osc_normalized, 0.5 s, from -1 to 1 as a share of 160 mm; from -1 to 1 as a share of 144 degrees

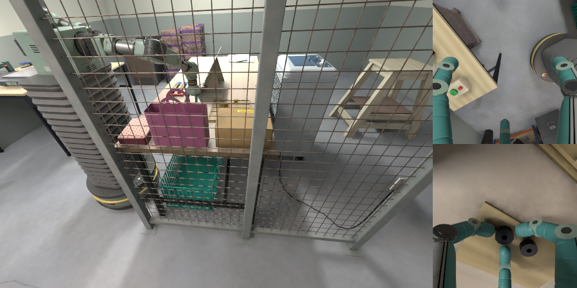R 181 -661 14, 0 0 -100, -99 -11 0, 34, tips 0 -25 133, 22 12 133, -21 12 132. L 468 413 270, 0 0 -100, 0 -100 0, 142, tips 0 82 147, 71 -41 147, -71 -41 147. Base. Camera -898 -1015 579, 76 16 -63, 17 -98 -5

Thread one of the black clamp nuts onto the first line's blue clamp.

[0.001, -0.001, -0.007, 0.000, 0.000, 0.000, 0.66, 0.000, 0.032, 0.000, -0.028, -0.014, 0.004, 0.026, -0.014, 0.005, 0.000, 0.000, 0.000, 0.000, 0.000, 0.000, -1.00, 0.000, 0.000, 0.000, 0.000, 0.000, 0.000, 0.000, 0.000, 0.000, 0.000, 0.000, 0.000]
